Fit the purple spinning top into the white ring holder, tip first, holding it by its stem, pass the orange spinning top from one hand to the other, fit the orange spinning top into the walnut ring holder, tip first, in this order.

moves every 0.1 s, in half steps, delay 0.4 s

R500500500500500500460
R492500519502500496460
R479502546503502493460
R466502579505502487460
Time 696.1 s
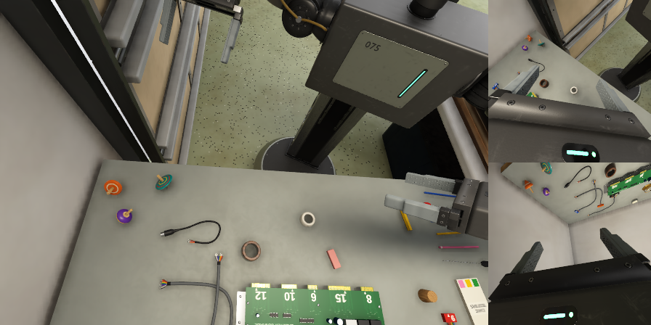C564 R483582345475565428595503470110e481547453 L581599288437561548576537553110e683581267

R457504601507502483460e499574566
R453506610509502482465e517562574
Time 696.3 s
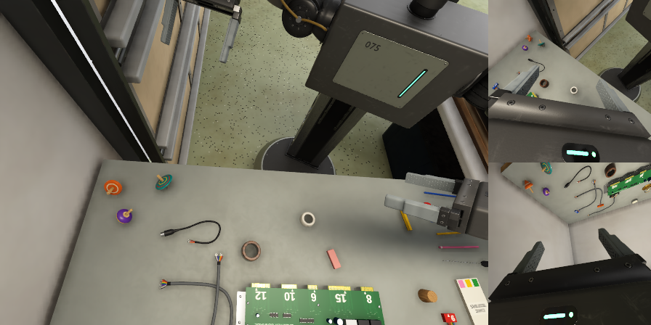C564 R483582346476566429595503470090e481548453 L581599287437561548576537553110e683581267

R454506613509504482500e539540579
R456510612508502481500e557526582
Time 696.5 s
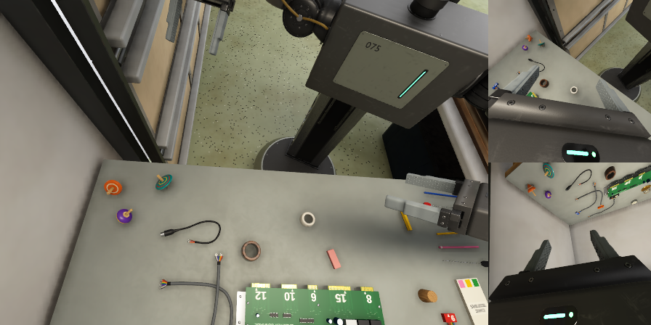C564 R480582353478568430595499469063e479555458 L581600287437561548576537553110e683581267

R456516612506502481500e573514586
R463540601497500481500e575532585
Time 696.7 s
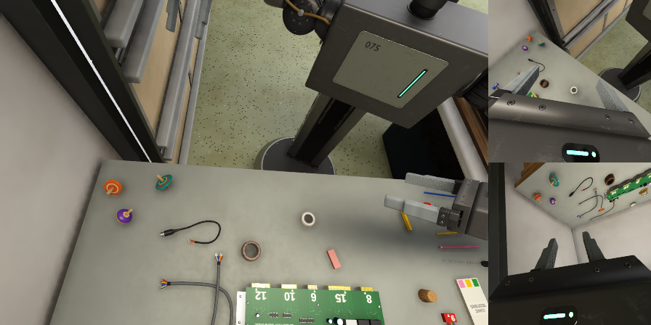C564 R475582364482571432595494469034e480562465 L580599288437561548577537553110e683581267

R473570582485496483500e568564582
R488596549474492485500e549612576
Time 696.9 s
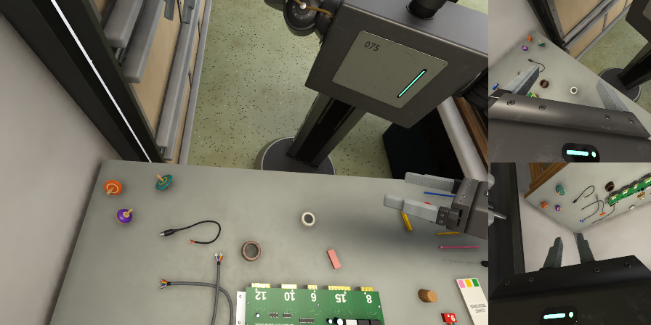C564 R470583374486573433594489468028e485565473 L581599288437561548576537553110e683581267

R502606520466490488500e539632559
R513610501463488489500e536638545
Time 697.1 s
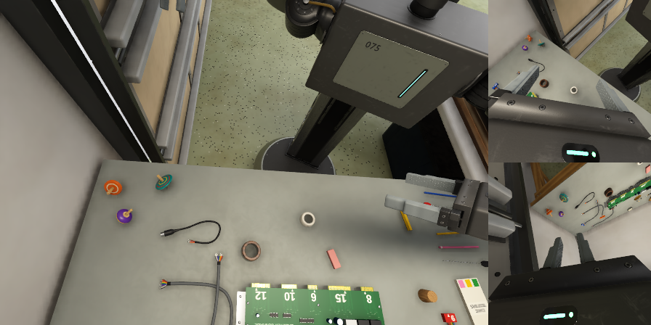C564 R467586384491574433593483468028e492568482 L581599287437561548576537553110e683581267

R518610494463488491500
R519610490461490490500
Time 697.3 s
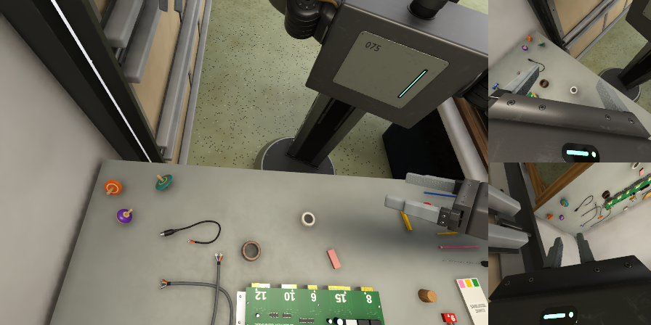C564 R465595390497568427593475472028e497578489 L581599288437561548576537553110e683581267

R517610490461490490500
R512606477465496490500
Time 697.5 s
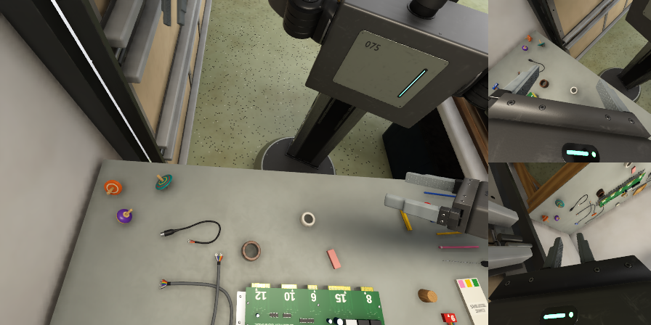C564 R466606391502558419593469480028e501592494 L581599288437561548576537553110e683581267

R502600453474504489500e508592486
R488576424487514490500e474574468
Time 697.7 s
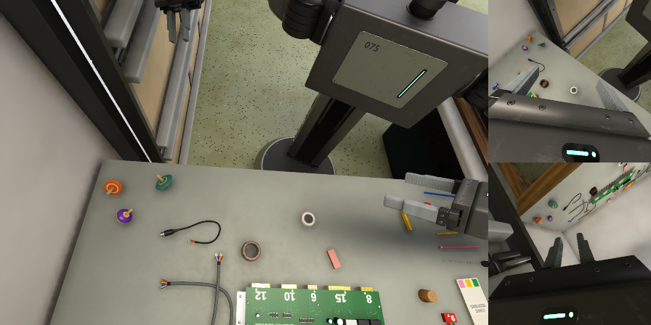C564 R468616390507546412592464488028e505604497 L581599288437561548576537553110e683581267

R476546400502524490500e442540457
R469520390515532489500e414502445
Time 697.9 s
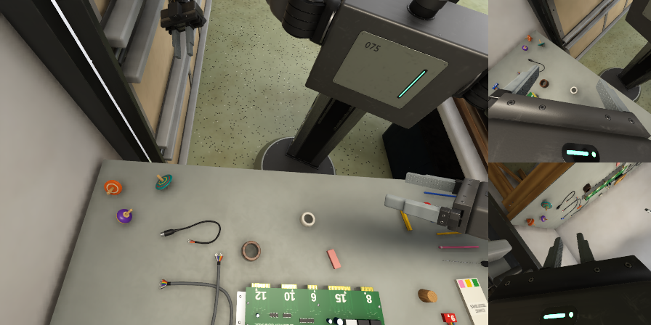C564 R469627388511534407591460496028e508614497 L581599288437561548576537553110e683581267

R467506385522536489500e392470432
R466500389523536490500e382448419
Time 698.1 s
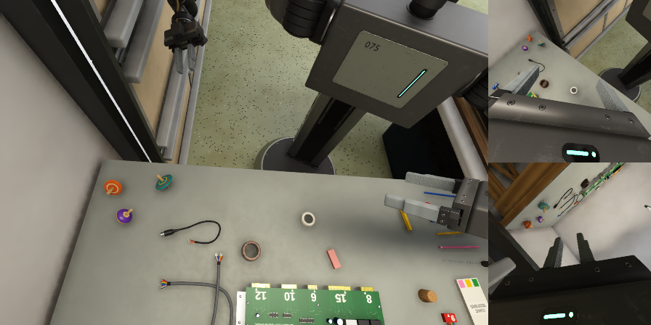C564 R468635381508528404590456495028e507623495 L581599288437561548576537553110e683581267

R466500389523536490500e375432399
R465498391523538490500e376418376
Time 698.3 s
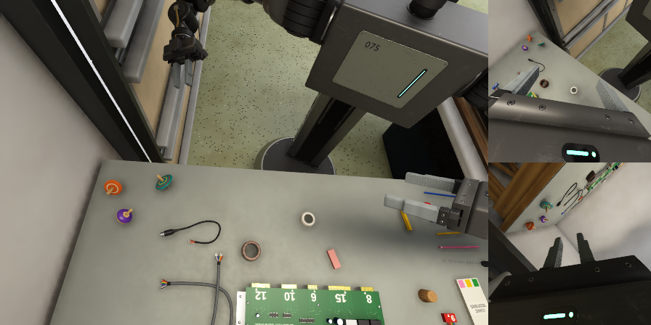C564 R466638370500531405587453485028e499624489 L581599288437561548576537553110e683581267

R465498391523538490500
R466496389523538490500
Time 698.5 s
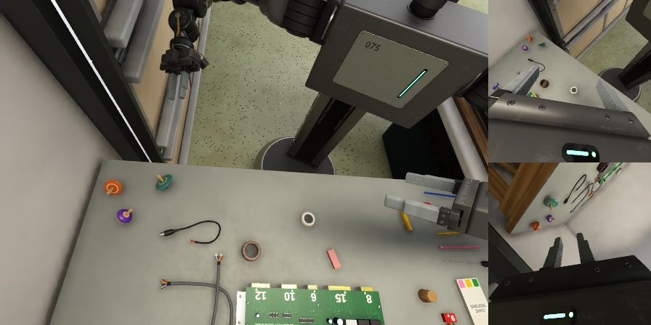C564 R462638359491539408583452471028e487620482 L581599288437561548576537553110e683581267

R467498389523536490500
R469500390523536490500
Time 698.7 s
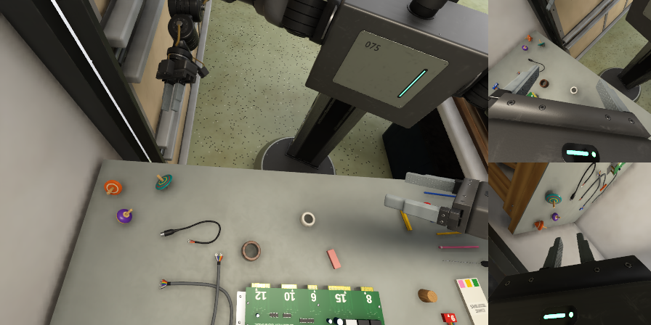C564 R459638348481546413577452458028e476612471 L581599288437561548576537553110e683581267

R467500389523536490500e462406303
R466508393524536488500e484412306
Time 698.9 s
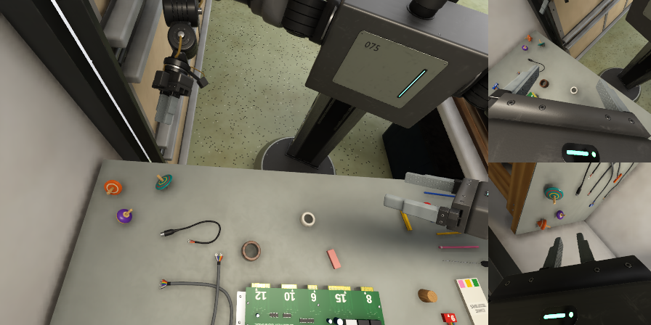C564 R456638340475551418571452448028e470608463 L581600288437561548576537553110e683581267

R466518398525534486500e504428316
R470538410524532484500e516456334
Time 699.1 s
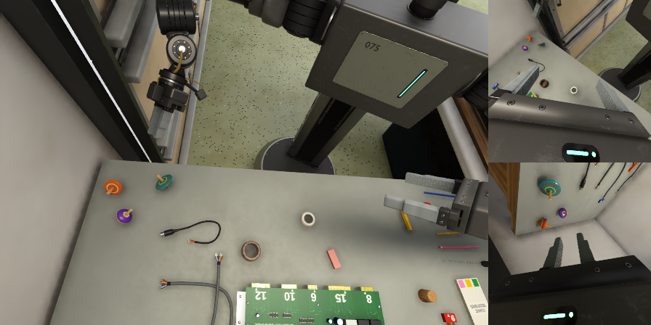C564 R453638327466560428561455434028e459594437 L581600288437561548576537553110e683581267

R471556423525530480500
R470574436525526476500
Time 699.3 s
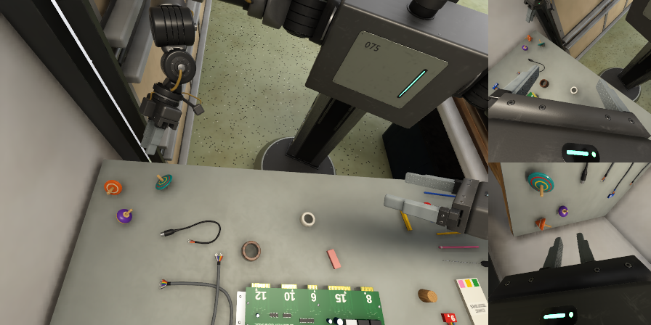C564 R449638316461567437551458425028e457585418 L581599288437561548576537553110e683581267

R473584446524524473500
R478582459522520477500
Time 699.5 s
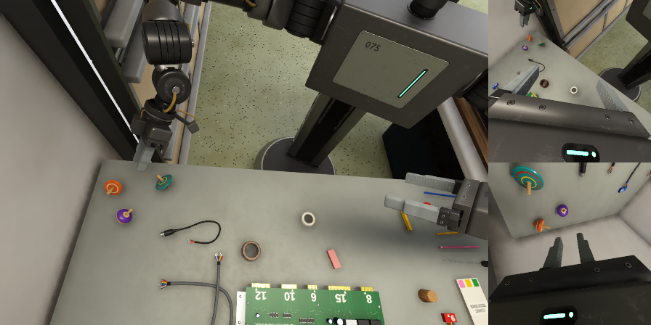C564 R446641307458574447541463417028e458580402 L581600287437561548576537553110e683581267

R485568474518516482500
R493548486512512487500
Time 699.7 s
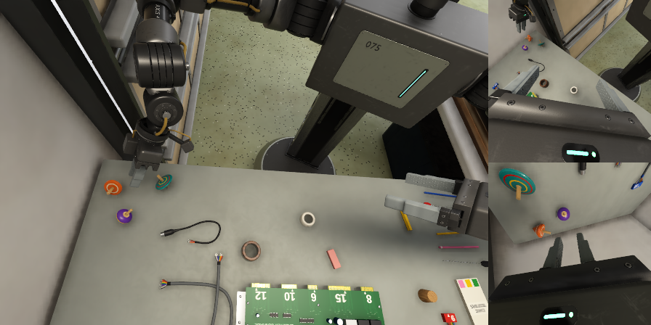C564 R443647300460581457530467410028e461580389 L581600287437561548576537553110e683581267

hold
hold
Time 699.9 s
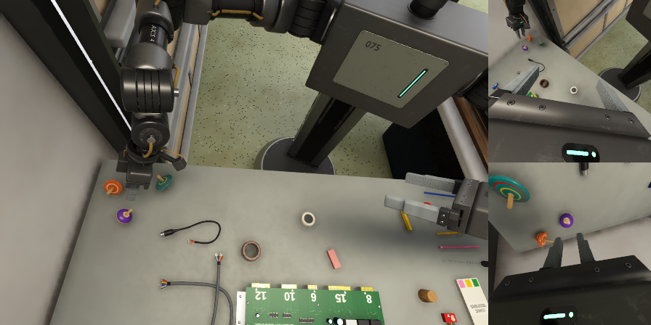C564 R440656296464587466521472406028e464582379 L581600287437561548576537553110e683581267

hold
hold
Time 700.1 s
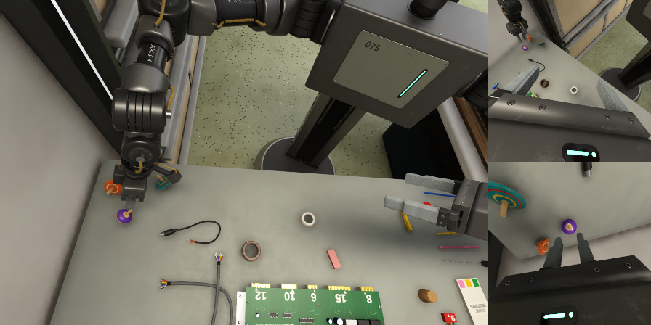C564 R439661294467590472516476404028e466585373 L581600287437561548576537553110e683581267

R494522493
R489540489
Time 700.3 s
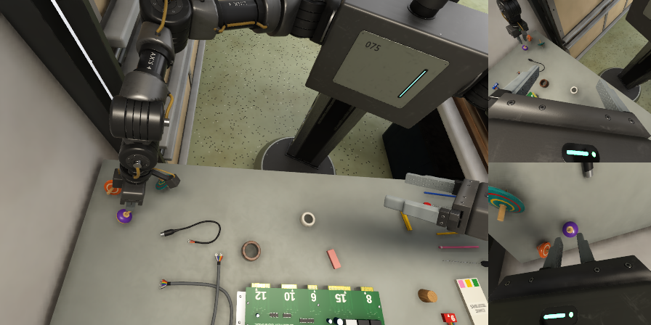C564 R439662294468590472515476404028e466585372 L581600287437561548576537553110e683581267

R486550488503498499500
R484544487
